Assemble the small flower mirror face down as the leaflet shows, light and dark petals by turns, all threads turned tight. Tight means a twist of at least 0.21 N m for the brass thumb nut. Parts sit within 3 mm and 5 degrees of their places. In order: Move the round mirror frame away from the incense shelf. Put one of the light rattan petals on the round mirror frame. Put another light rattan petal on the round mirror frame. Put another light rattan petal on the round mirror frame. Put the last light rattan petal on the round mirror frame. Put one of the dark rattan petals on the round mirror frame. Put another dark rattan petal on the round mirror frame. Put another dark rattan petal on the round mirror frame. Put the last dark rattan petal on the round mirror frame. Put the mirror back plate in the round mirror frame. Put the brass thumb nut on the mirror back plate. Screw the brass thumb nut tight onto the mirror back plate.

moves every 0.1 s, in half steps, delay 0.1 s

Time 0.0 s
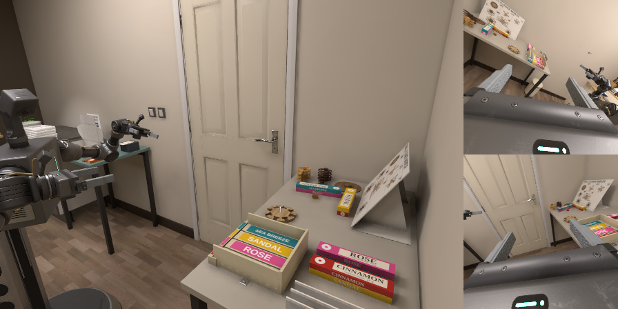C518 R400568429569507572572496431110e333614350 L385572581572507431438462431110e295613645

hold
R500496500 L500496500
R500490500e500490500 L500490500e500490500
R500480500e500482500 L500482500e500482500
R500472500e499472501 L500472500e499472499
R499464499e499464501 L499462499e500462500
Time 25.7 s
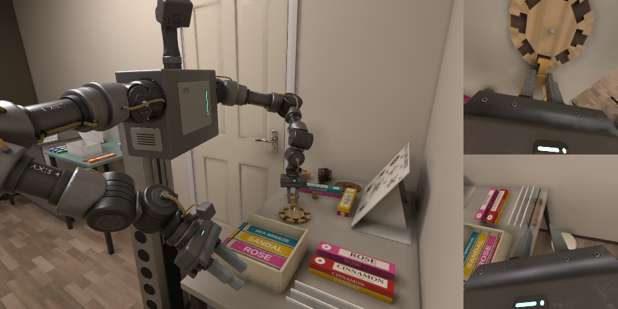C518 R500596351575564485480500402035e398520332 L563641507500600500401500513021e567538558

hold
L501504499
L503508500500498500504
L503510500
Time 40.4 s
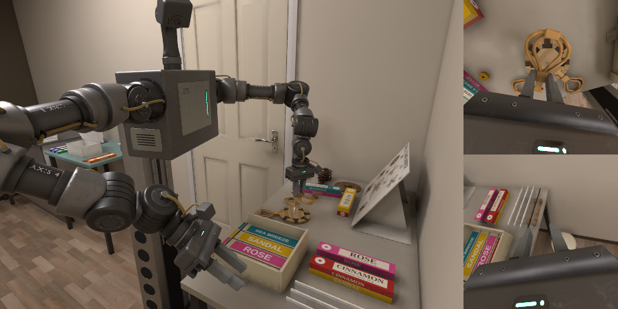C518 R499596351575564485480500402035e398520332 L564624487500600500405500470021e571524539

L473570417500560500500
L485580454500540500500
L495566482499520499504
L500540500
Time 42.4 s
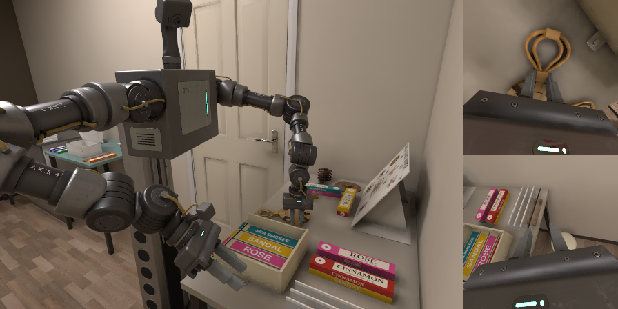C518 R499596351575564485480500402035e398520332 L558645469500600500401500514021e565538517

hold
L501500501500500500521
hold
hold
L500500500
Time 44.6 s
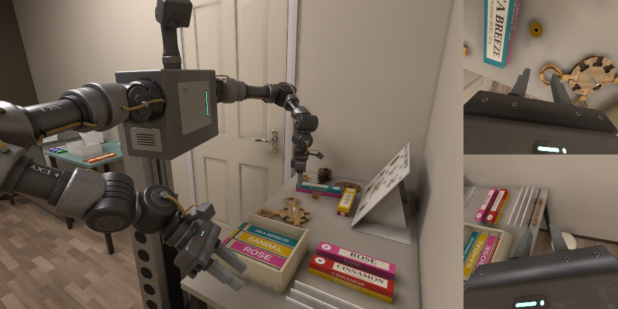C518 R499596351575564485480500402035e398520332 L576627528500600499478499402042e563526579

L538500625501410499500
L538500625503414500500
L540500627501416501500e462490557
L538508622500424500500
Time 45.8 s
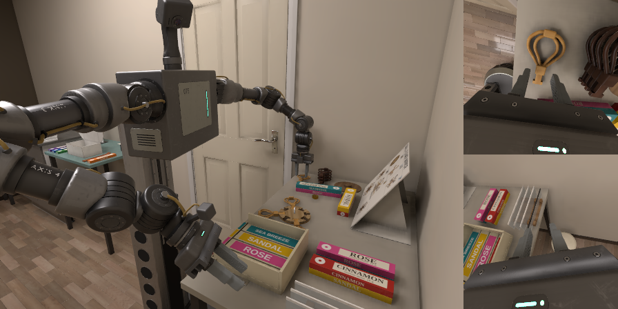C518 R500596351575564485480500402035e398520332 L592638578500600500583500444042e549531601

L500518500
L500536500
L500540500
L500528500500500500474
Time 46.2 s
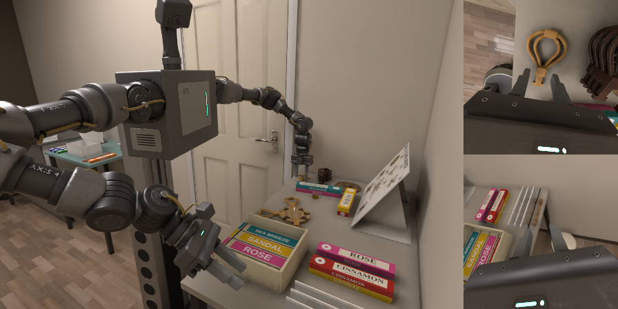C518 R499596351575564485480500402035e398520332 L591641578500600500583500444042e550533600

L500516500
hold
hold
hold
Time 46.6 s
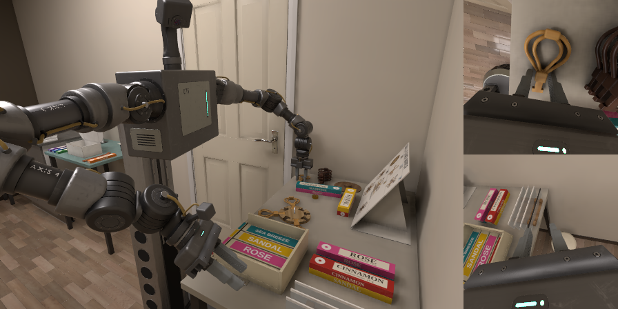C518 R499596351575564485480500402035e398520332 L591646578500600500583500444026e550535599

hold
L500494500
L499472499500500500492
L500444494500504500500
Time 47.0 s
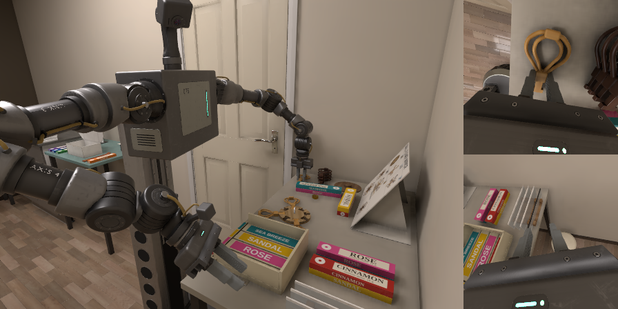C518 R500596351575564485480500402035e398520332 L592645578500600500583500444022e550535599

L496416475500512500500
L493404448500524500500e499446510
L488420417500532500500
L485448388501538501500
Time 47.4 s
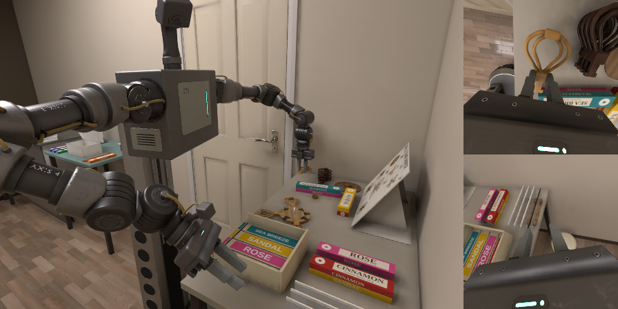C518 R499596351575564485480500402035e398520332 L591628572501600500577499436021e549527602

L483478369501540501500
L484492365500542500500
L484500365499546501500e549502418
L481502368499546501500
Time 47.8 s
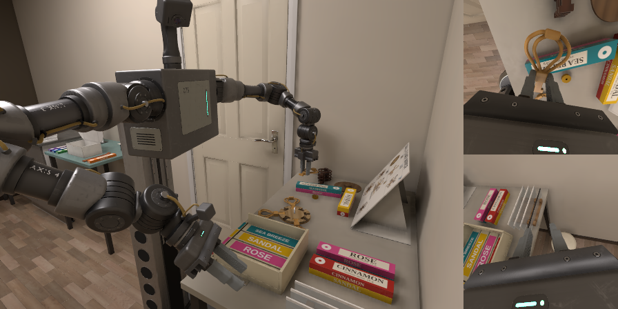C518 R500596351575564485480500402035e398520332 L588624546500600500556500417021e556525592

L481498365500548500500
L480498367500546500500
L482500366500546500500
L484502368500544500500
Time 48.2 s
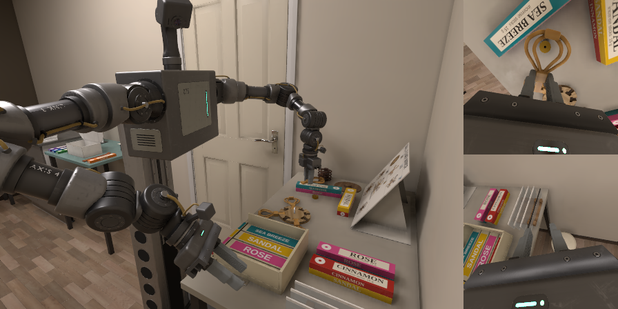C518 R499596351575564485480500402035e398520332 L584624519500600500526500403021e566526573

L484504368500542500500e520504381
L483514372499538499500e513506380
L484542392499534499500
L487570421500528500500
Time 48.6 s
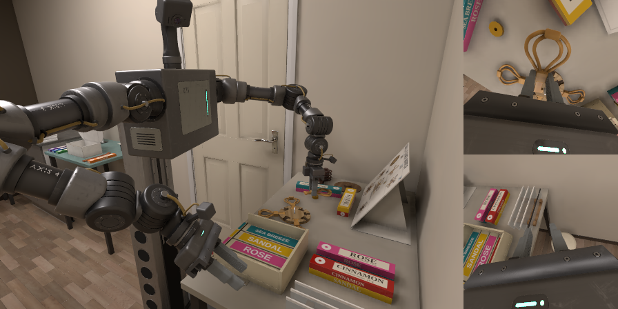C518 R500596351575564485480500402035e398520332 L581626493500600500498500400021e570527549

L493576456499518501500
L499564483
L501540501499502499500
hold
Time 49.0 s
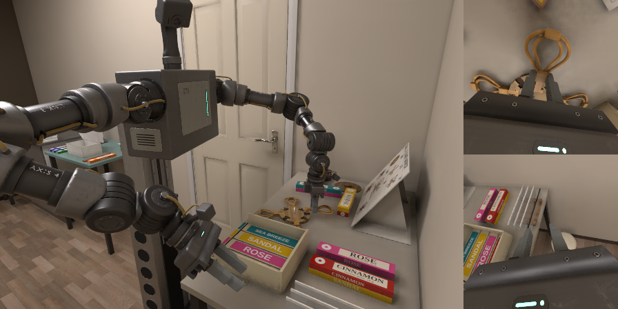C518 R500596351575564485480500402035e398520332 L580640485499600500487500401021e569537535

hold
hold
hold
L500508500
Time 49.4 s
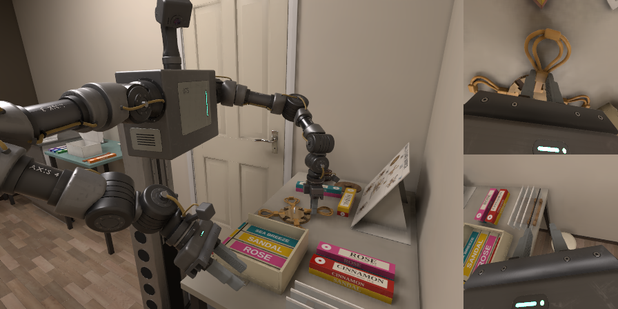C518 R499596351575564485480500402035e398520332 L579640485500600500486500401021e568538535

L500516500
L499520501
L500518500
L500516500
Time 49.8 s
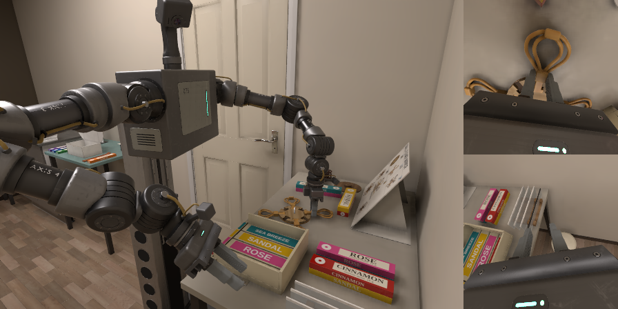C518 R499596351575564485480500402035e398520332 L579643485500600500486500401021e568539535

L500512500500502500500
hold
hold
hold
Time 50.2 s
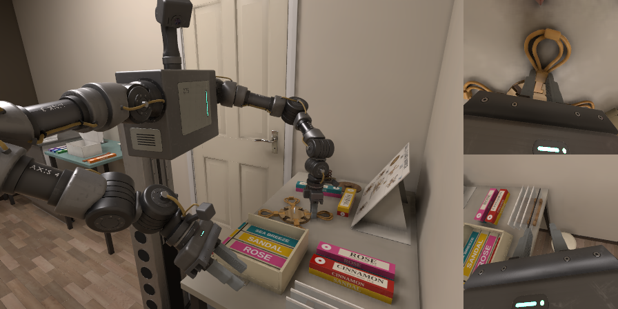C518 R499596351575564485480500402035e398520332 L579645485500600500486500401021e567541534

L500500500500500500521
hold
hold
hold
hold
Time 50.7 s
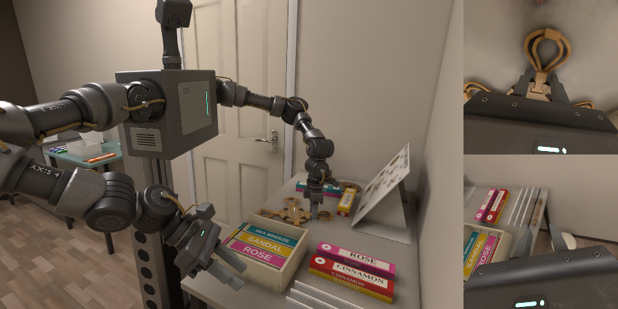C518 R499596351575564485480500402035e398520332 L580645485500600500486500401042e567541534

hold
L499496501500498500500
L502468504500490500500
L506440514500476500500
L521430540500444500500
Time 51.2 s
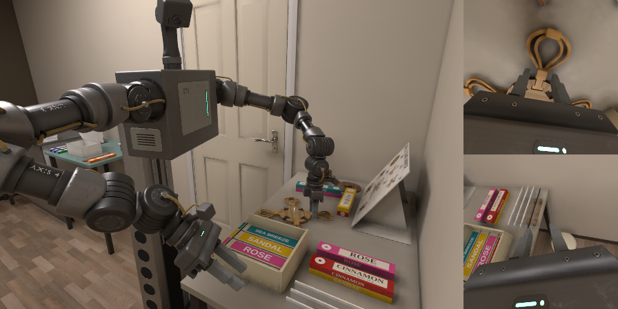C518 R500596351575564485480500402035e398520332 L580642486500600500490500401042e568540535

L531442565500414500500
L537462579500398500500e502484576
L539480580500394500500
L537488576501394501500
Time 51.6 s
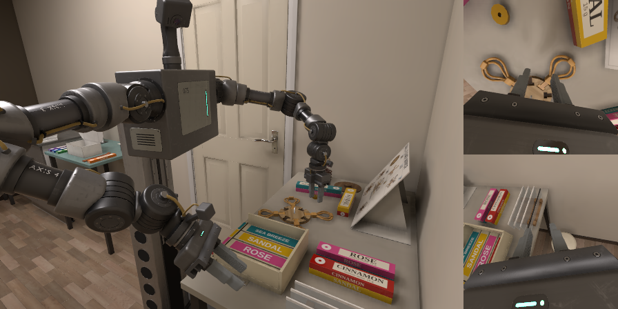C518 R499596351575564485480500402035e398520332 L586631498501600500546499411042e569535548

L532490572501394501500
L529488566500394500500
L529490566500394500500
L532490566500394500500
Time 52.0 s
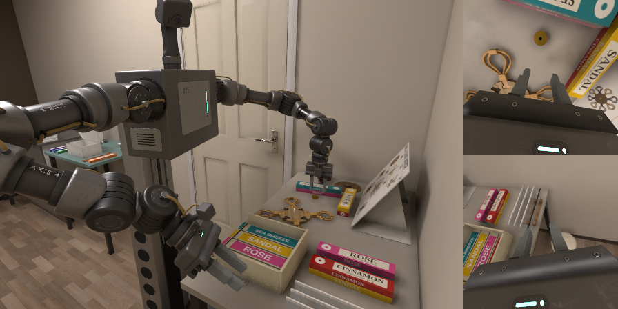C518 R499596351575564485480500402035e398520332 L592629512500600500594500465042e567535560

L532492563500394500500e490498542
L530492562500396500500
L530488562500394500500
L529488563500394500500e492488533
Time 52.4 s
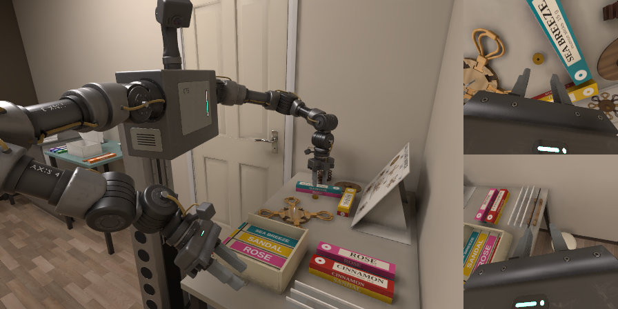C518 R500596351575564485480500402035e398520332 L598627525500600500593500536042e565536569

L529490563500394500500e493486529
L531490565500394500500
L529492563500396500500
L532490566500394500500
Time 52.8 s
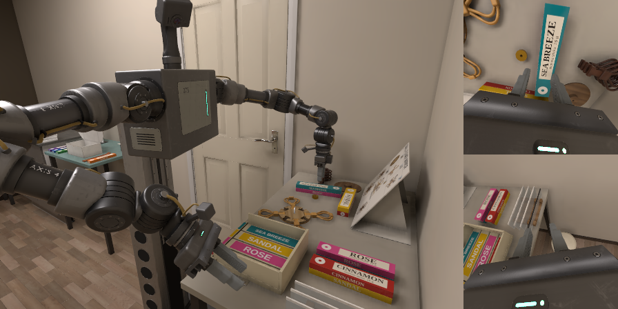C518 R499596351575564485480500402035e398520332 L604625538500600500544500590042e563534575

L534490567500396500500e494490519
L534488573500394500500e501484514
L537486576501394499500
L539486580500394500500
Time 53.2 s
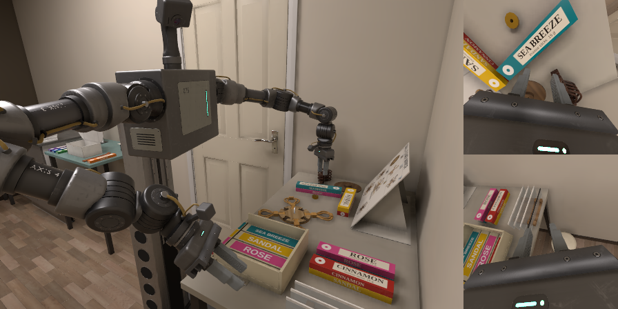C518 R499596351575564485480500402035e398520332 L611623552500600499473500596042e562533579

L540490584500400500500
L534504573500420500500
L523516553503446500500
L513516528503472500500
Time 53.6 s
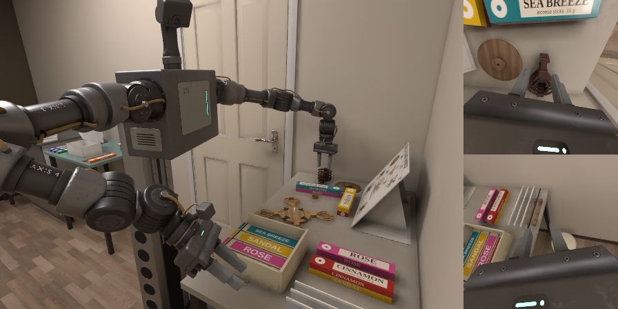C518 R499596351575564485480500402035e398520332 L618622567500600499422500562042e562534579

hold
hold
hold
hold
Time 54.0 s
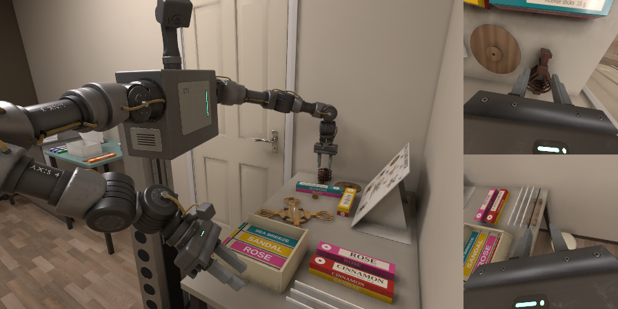C518 R499596351575564485480500402035e398520332 L619624569500600500417500556042e563535576

L497516500
L494530500
L494540500
L496536502
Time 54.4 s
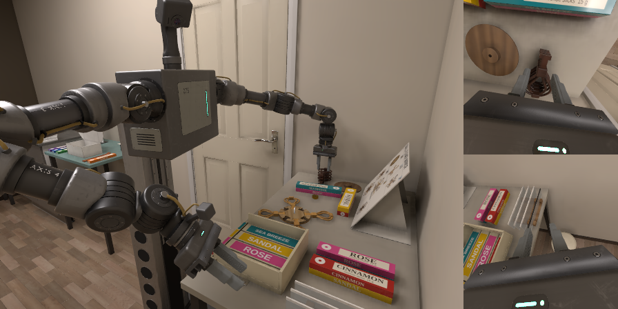C518 R500596351575564485480500402035e398520332 L618628569500600500417500556042e563537576

L497530503
L499522501499500499474
L500512500
hold
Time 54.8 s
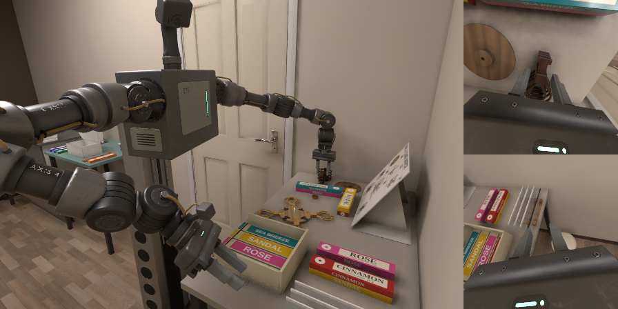C518 R500596351575564485480500402035e398520332 L618633570500600500417500556041e562540574

L501498499500500500500
hold
hold
L499496499500500500492
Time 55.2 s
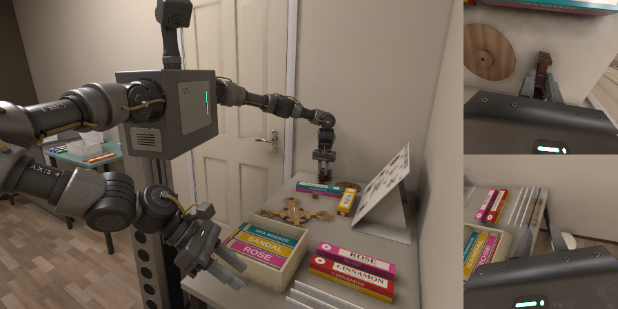C518 R499596351575564485480500402035e398520332 L618633569500600500417500556022e562541574

L494474495500504500500
L486454485500512500500
L463460454500536500500
L439482424500560500500e484484545
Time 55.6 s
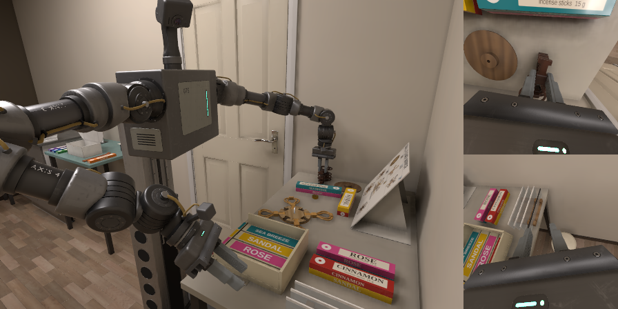C518 R500596351575564485480500402035e398520332 L616628567500600500421500561021e561538578

L422496404500582500500
L419502398499596501500
L421506400500602503500
L424506405500604503500
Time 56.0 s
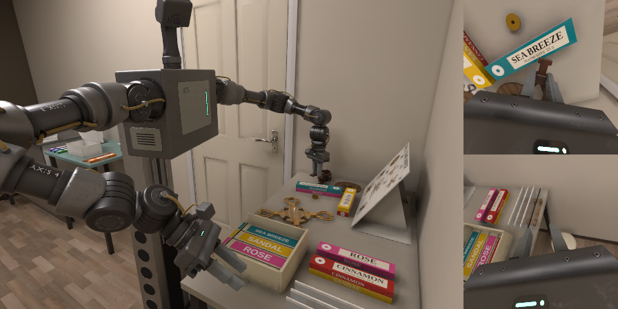C518 R499596351575564485480500402035e398520332 L602627548501600500467500594021e558536585

L428506409500604503500e511500475
L431504415499602501500e519486466
L434504415499604501500e522482460
L433504416500604500500e521492452
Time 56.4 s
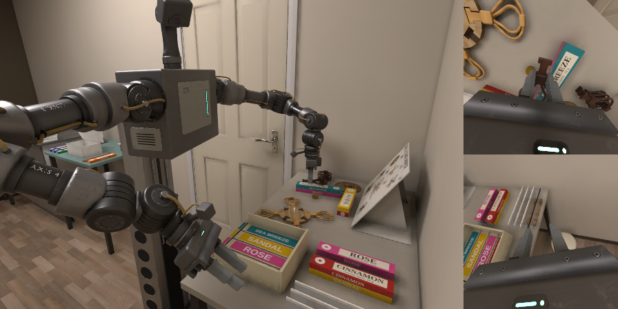C518 R499596351575564485480500402035e398520332 L588628531500600500537500593021e561536580

L433504416500602500500e519504445
L434502417500602500500e519504439
L434504417500602500500e519504434
L436504416500602500500e518502425
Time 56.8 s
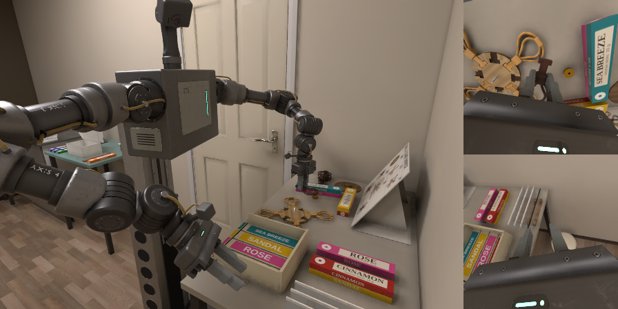C518 R499596351575564485480500402035e398520332 L575628514501600500589499546021e565535570

L431504412500604503500e522486410
L430502411500604503500e518486398
L427502405500602500500e511496389
L421506400500600500500e502510387
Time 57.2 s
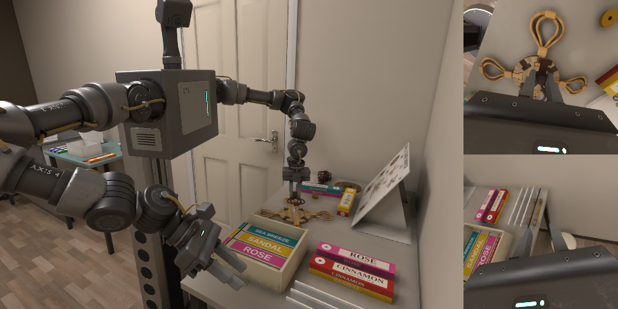C518 R499596351575564485480500402035e398520332 L561629496500600500597500476021e569534553

L424520405500592500500e493516384
L431534415499582501500
L454548443500554500500
L479554473499528499500
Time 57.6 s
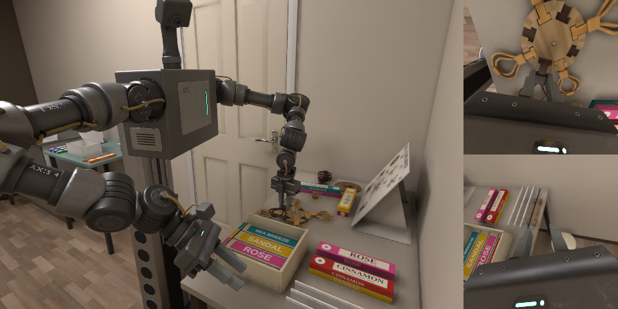C518 R499596350575564485480500402035e398520332 L547634478500600500566501425021e568537530

L494540495499510499500
L500518503
hold
hold
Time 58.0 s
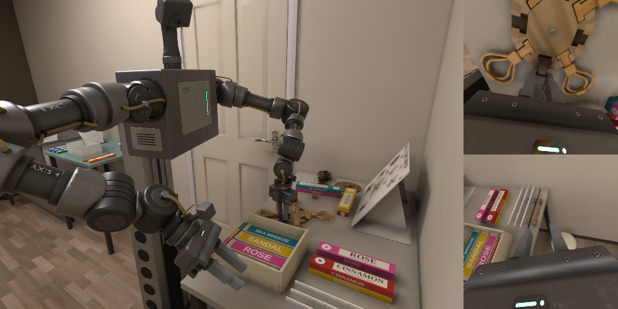C518 R500596351575564485480500402035e398520332 L545641476500600500560500420021e566542525

hold
hold
L503506500500498500500
L503514500
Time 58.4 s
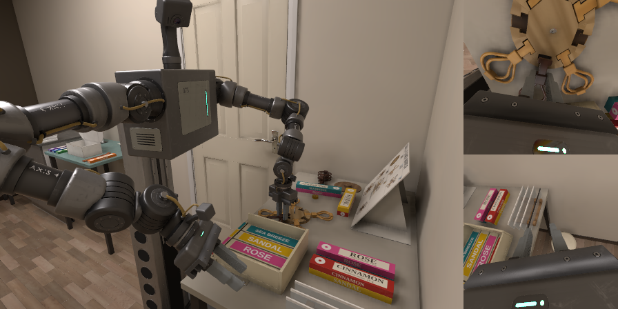C518 R499596350575564485480500402035e398520332 L545641476500600500560500420021e566542526

L501518499
L500516500
L499516501
L499514501
